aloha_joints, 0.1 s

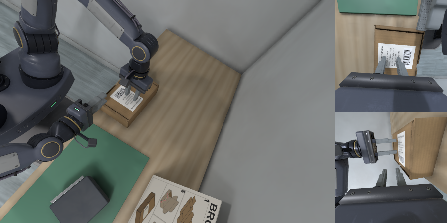R joints 12 47 42 110 71 30 -48, 418 135 920, 2 99 -17, 0 -17 -99, 24. L joints -19 24 -26 88 2 70 -98, 482 224 891, -1 -21 -98, -100 4 0, 29. Torso joints 366. Base. Camera 651 -56 1461, -2 47 -88, 84 48 24
[-0.338, 0.421, -0.459, 1.533, 0.042, 1.222, -1.706, 0.26, 0.215, 0.815, 0.731, 1.927, 1.233, 0.521, -0.844, 0.22, 0.366, 0.000, 0.000, 0.000]

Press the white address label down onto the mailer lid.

[-0.349, 0.391, -0.461, 1.557, 0.030, 1.228, -1.697, 0.62, 0.195, 0.713, 0.692, 1.917, 1.158, 0.584, -0.693, 0.26, 0.366, 0.000, 0.000, 0.000]
